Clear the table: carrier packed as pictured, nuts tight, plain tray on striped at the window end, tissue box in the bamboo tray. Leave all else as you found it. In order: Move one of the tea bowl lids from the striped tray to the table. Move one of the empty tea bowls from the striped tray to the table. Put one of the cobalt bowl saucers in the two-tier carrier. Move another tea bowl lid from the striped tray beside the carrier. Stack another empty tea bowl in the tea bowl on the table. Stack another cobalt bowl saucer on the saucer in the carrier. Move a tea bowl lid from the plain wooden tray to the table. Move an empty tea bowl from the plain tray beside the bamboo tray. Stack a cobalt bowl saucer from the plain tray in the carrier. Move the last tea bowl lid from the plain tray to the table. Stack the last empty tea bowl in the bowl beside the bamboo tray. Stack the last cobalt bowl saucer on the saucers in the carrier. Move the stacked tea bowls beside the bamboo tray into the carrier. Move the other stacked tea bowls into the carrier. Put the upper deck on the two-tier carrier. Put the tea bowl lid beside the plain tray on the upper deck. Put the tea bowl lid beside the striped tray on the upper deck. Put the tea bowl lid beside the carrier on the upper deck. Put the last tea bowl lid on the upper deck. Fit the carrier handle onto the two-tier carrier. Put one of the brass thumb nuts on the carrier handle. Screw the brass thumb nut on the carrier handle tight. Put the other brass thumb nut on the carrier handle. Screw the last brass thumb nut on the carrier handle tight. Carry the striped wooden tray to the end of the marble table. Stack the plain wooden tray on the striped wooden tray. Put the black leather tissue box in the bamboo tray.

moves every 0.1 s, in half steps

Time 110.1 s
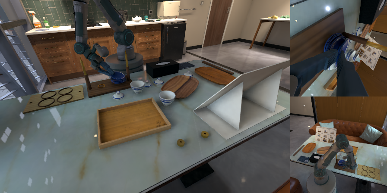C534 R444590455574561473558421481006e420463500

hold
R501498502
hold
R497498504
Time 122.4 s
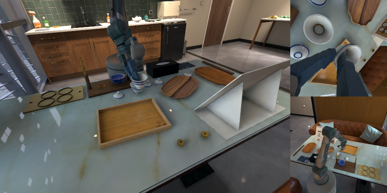C534 R483578409531590469564456437010e460456498

R384502564505500504500
R384504564506502506500
R384502564
R384502564505500504500
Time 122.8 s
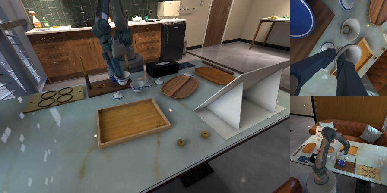C534 R459578422528591471565460435010e452452506

R384504564506500506500
R386508563506500506500
R389512564503500505500
R392524564503500505500
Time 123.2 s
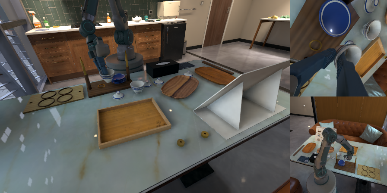C534 R434581436526593474566463434010e444451512

R400532562505500504500
R424528549
R449520533502500504500
R476510518
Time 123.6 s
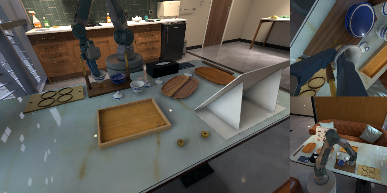C534 R420586444524594476566466434010e437452512

hold
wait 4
R499496503
hold
hold
